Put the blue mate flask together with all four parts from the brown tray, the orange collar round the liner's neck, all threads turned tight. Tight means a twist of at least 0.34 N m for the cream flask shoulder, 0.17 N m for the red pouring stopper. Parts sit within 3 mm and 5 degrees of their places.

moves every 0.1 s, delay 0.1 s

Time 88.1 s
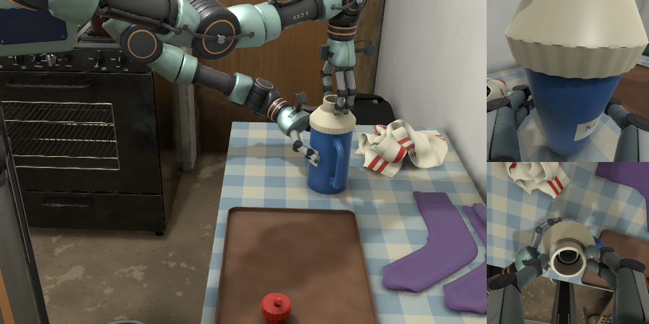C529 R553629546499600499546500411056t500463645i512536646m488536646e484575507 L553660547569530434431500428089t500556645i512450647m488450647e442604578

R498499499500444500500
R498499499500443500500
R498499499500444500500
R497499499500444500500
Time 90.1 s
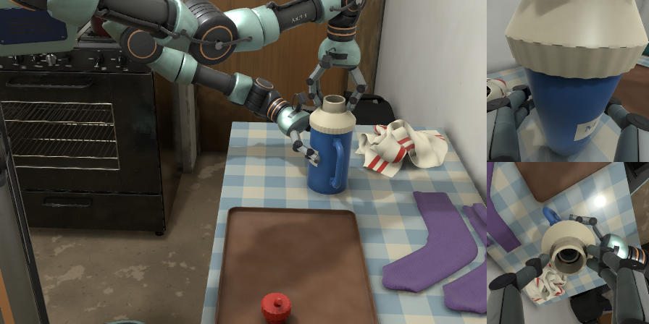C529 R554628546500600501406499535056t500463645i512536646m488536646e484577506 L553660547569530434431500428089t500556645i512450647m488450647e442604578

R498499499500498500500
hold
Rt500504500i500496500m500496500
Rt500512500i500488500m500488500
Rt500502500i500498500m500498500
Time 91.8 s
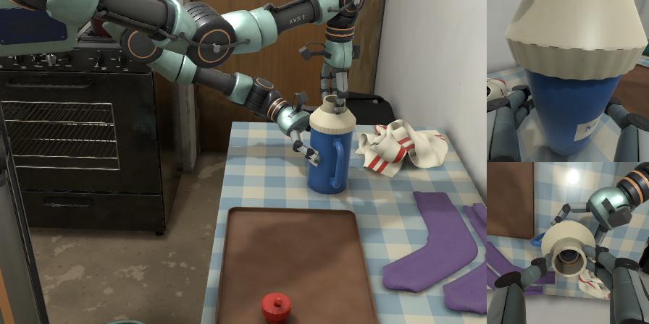C529 R553629546501600501507499600040t500472644i512528646m488529646e483578506 L553660547569530434431500428089t500556645i512450647m488450647e442604579

R498499499499556500500
R498499500499556500500
R499499500500557500500
R499499499500556500500
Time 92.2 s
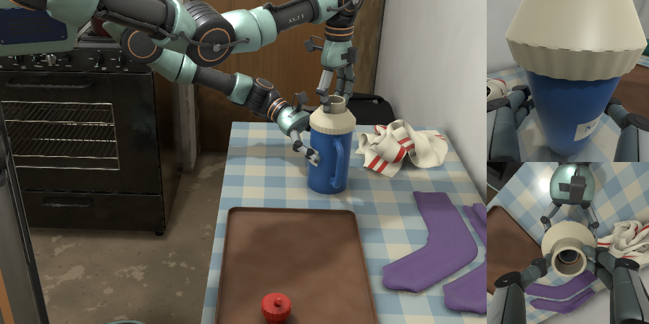C529 R553629546501600499576499565040t500472644i512528646m488529646e483578507 L553660547569530434431500428089t500556645i512450647m488450647e442604578

R498499499500556500500
R498499500500557500500
R498499500500557500500
R499499499500557500500
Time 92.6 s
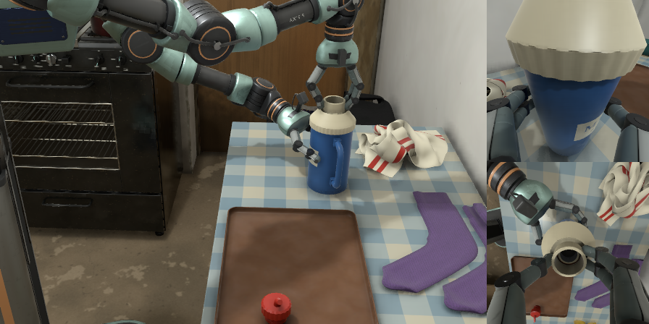C529 R553629546501600499600499501040t500472644i512528646m488529646e483577507 L553660547569530434431500428089t500556645i512450647m488450647e442604578

R499499499500557500500
R499499499500556500500
R499499499500555500500
R499499499500555500500
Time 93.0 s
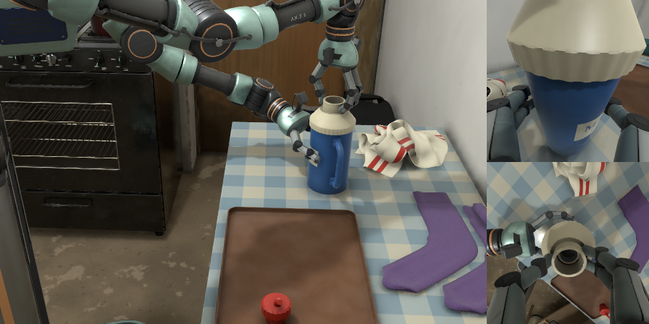C529 R553629546500600499570499429040t500472644i512528646m488529646e484576507 L553660547569530434431501428089t500556645i512450647m488450647e442604578

R499499499500556500500
R499499499500557500500
R499499499500556500500
R499499499500557500500
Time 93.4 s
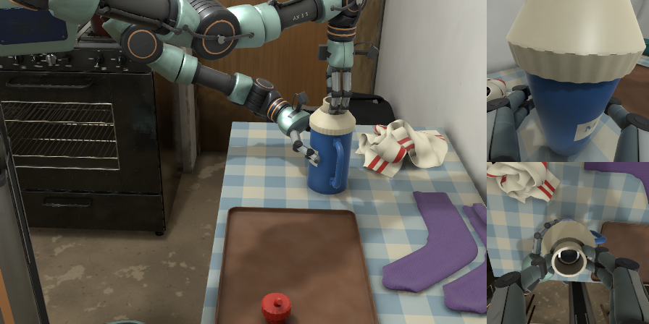C529 R553629546499600499488499401040t500472644i512528646m488529646e485574507 L553660547569530434431500428089t500556645i512450647m488450647e442604578

R499499499500556500500
R498499499500553500500t500524492i500481495m500480494
R498499499500535499500t500508498i500493499m500493499
Rt500499500i500501500m500501500
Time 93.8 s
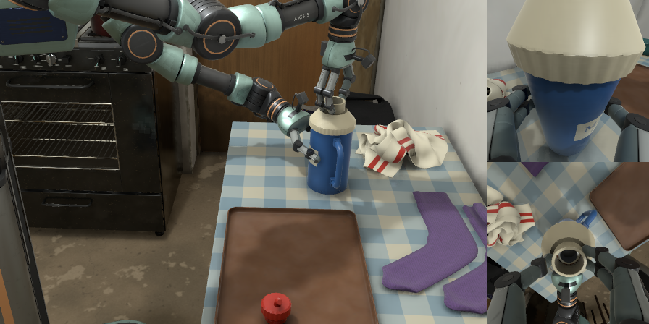C529 R554629546499600500428499431041t500471644i512529646m488529646e485575506 L553660547569530434431500428089t500556645i512450647m488450647e442604578

R498499500500502500500t500498500i500502500m500502500
Rt500497500i500503500m500503500
Rt500497500i500504500m500504500
Rt500495500i500505500m500504500
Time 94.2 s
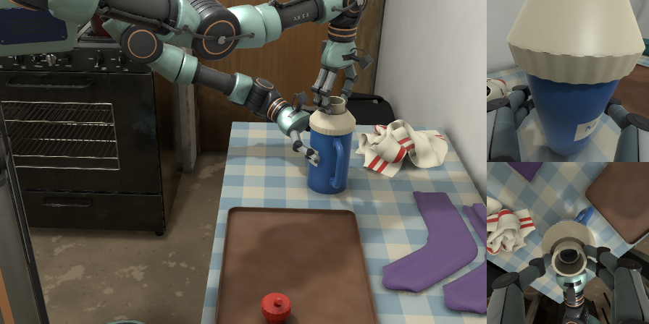C529 R554629546498600500427499432047t500468645i512532646m488532646e485574506 L553660547569530434431500428089t500556645i512450647m488450647e442604578

hold
Rt500497501
hold
R498498499500497500500
R498498499500478500500
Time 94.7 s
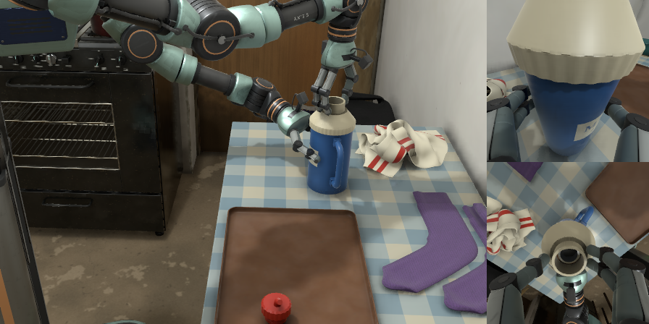C529 R553629546498600500427499432055t500463645i512536646m488535646e485574506 L553660547569530434431500428089t500556645i512450647m488450647e442604578

R498499499501457500500
R498499499501447500500
R498499499500444500500
R498499500500444500500
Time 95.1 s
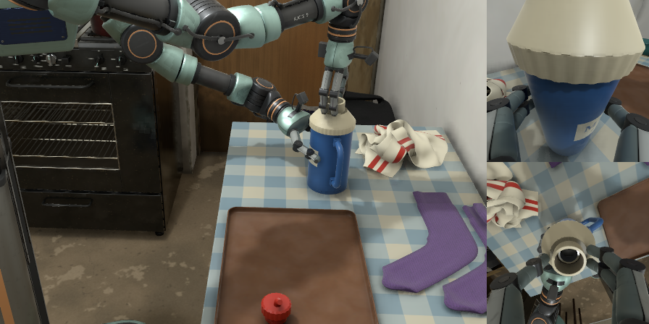C529 R553629546498600500468499405055t500463646i512536646m488535646e485575506 L553660547569530434431500428089t500556645i512450647m488450647e442604578

R498499500500443500500
R498499499500444500500
R497499499500444500500
R497499499500444500500
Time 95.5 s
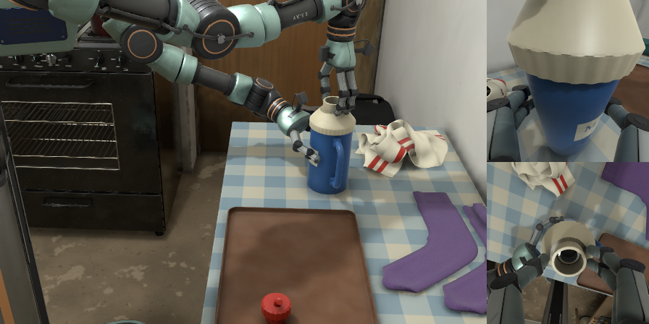C529 R553629546499600498553499415055t500463646i512536646m488535646e484575507 L553660547569530434431500428089t500556645i512450647m488450647e442604578

R498499498500443500500
R498498498501443500500
R498499498500445500500
R498499498500444500500
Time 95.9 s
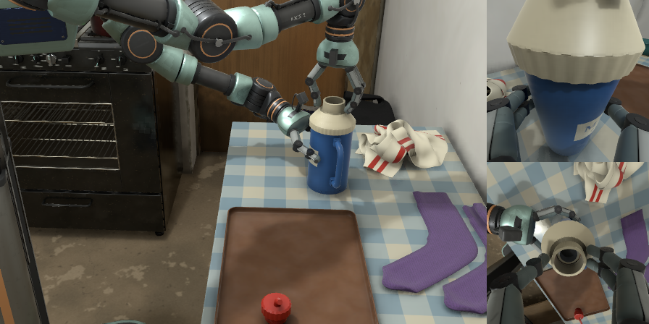C529 R553629546500600499598499480055t500463646i512536646m488535646e483577507 L553660547569530434431500428089t500556645i512450647m488450647e442604578

R498499499500443500500
R499499499500444500500
R499499498500444500500
R499499498500444500500
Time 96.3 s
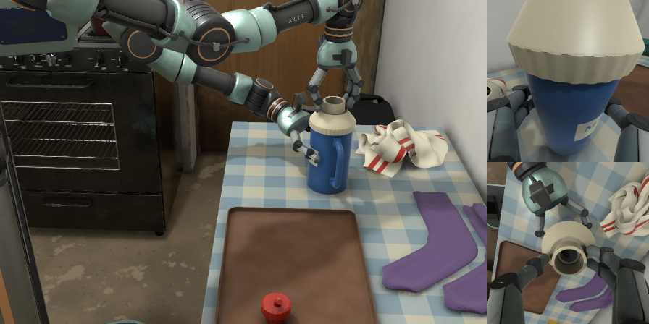C529 R553629546501600499583499556055t500463646i512536646m488535646e482578507 L553660547569530434431500428089t500556645i512450647m488450647e442604578

R500499498500444500500
R500499499500444500500
R499499499500444500500
R499499500500443500500
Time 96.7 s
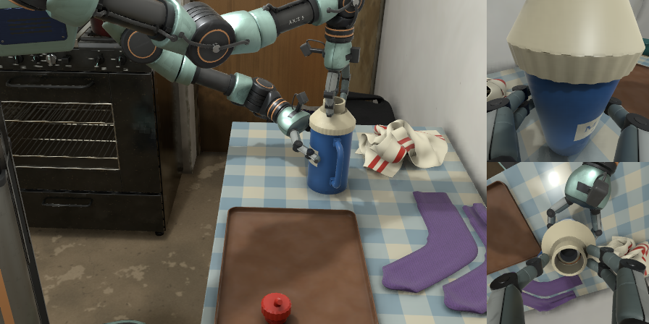C529 R553629545501600500517499599055t500463646i512536646m488535646e483578506 L553660547569530434431500428089t500556645i512450647m488450647e442604578

R499499500500445500500
R500498499500443500500
R499499499500444500500
R499499500500444500500
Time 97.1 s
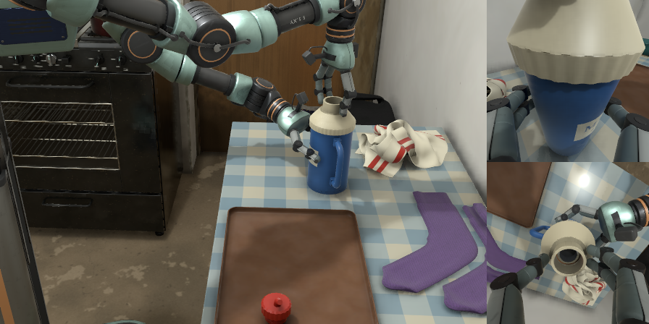C529 R553629546501600501441499581055t500463646i512536646m488535646e483577506 L553660547569530434431500428089t500556645i512450647m488450647e442604578

R499499500500448500500
R499498499500466500500
R499499499500486500500
hold
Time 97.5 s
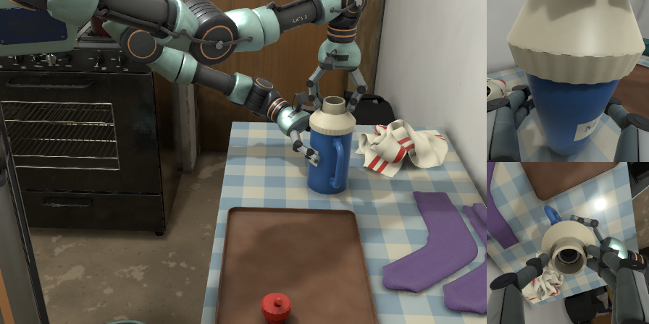C529 R554629546500600501406499534055t500463646i512536646m488535646e484576506 L553660547569530434431500428089t500556645i512450647m488450647e442604578

hold
Rt500504500i500496500m500496500
Rt500512500i500488500m500489500
Rt500508499i500494500m500494500
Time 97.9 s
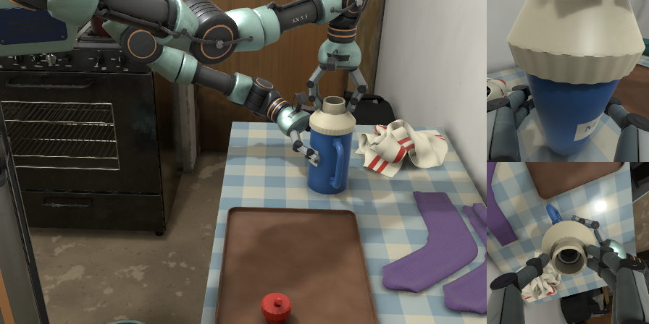C529 R554629546500600501406499533052t500465646i512534646m488534646e484576506 L553660547569530434431500428089t500556645i512450647m488450647e442604578

Rt500502500i500499500m500498500
Rt500508498i500494499m500494499
Rt500521493i500484496m500484496
Rt500532487i500475492m500475492
Rt500532486i500474492m500474492
R498499499500504499500t500532486i500474492m500474491
